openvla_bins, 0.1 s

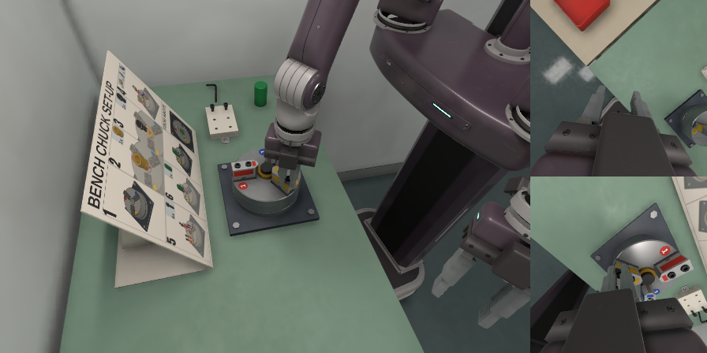R 48 4 643, -2 64 77, -97 -20 14, 11. L 252 155 396, -26 80 55, -78 -51 37, 48. Base. Camera 624, 4 -63 -77

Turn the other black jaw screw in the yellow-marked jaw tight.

128 128 128 128 128 129 0 128 128 128 128 128 128 130 128 128 128
